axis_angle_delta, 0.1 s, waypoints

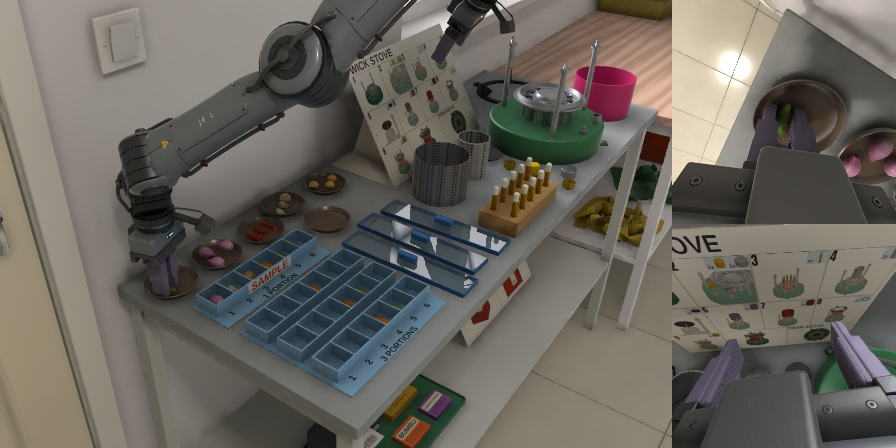R 349 -277 255, 48 -7 -87, 8 -99 12, 94. L 451 500 17, 0 -1 -100, 30 -95 1, 17. Base. Camera -356 1075 739, 51 -67 -53, -80 -60 0

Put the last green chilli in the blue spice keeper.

right position: 0.0 0.0 0.1; rotation: -0.79 0.48 0.39 0.5
left position: 0.0 0.1 0.1; rotation: 0.91 0.41 0.04 0.9; gripper: 1.0
base: 0.0 0.0 0.0
